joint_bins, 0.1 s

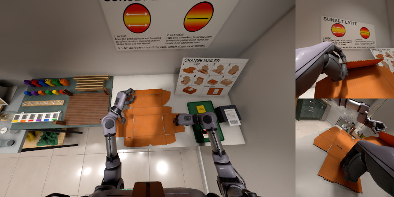R joints -13 26 113 77 -86 -76, 310 -217 14, 0 27 -96, 3 96 27, 0, tips 21 44 80, 20 47 124, 5 43 74, -11 40 66, -27 37 59. L joints -13 -9 124 60 -40 -30, 479 74 189, 53 -70 -47, -70 -6 -71, 0, tips 15 -40 106, 22 -54 108, 5 -45 62, -12 -43 56, -28 -40 51. Torso joints 542. Base. Camera 216 -2 779, 36 -1 -93, -2 -100 0

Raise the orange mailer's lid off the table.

128 128 128 128 128 128 0 128 128 128 128 128 128 128 128 128 128 128 128 128 128 128 140 131 116 118 120 140 0 128 128 128 128 128 128 128 128 128 128 128 128 128 128 128 128 128 128 128
